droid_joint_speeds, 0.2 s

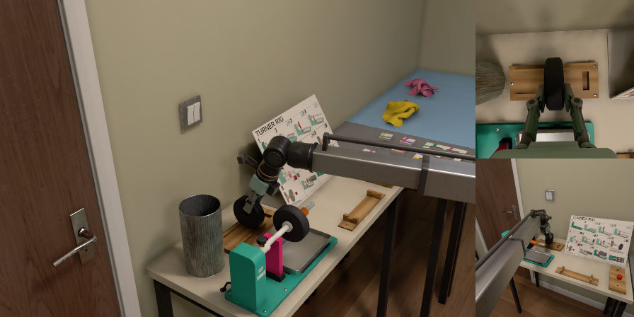R joints -16 92 255 255 -7 -68 17, 1078 269 104, 42 0 -91, 0 -100 0, 30. Torso joints 583. Camera 296 1297 915, 56 -70 -45, -79 -61 -5

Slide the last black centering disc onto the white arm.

[0.05, 0.14, -0.036, -0.036, 0.03, -0.13, -0.07, 0.78, 0.000]
